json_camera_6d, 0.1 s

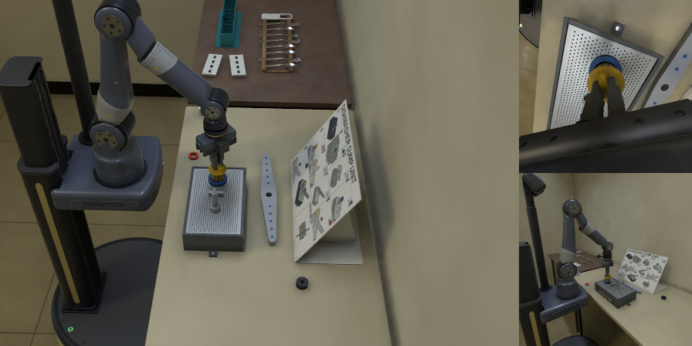R -126 -26 1764, -2 72 69, 81 -39 44, 9. Base. Camera 1332, 2 -73 -69
{"arm": {"position": [-0.126, -0.026, 1.764], "rotation": [-0.588, -0.568, 0.576, 0.808, -0.393, 0.438], "gripper": 0.009}, "base": [0.000, 0.000, 0.000]}

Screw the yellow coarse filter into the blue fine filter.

{"arm": {"position": [-0.126, -0.023, 1.768], "rotation": [-0.588, -0.568, 0.576, 0.808, -0.393, 0.438], "gripper": 0.000}, "base": [0.000, 0.000, 0.000]}
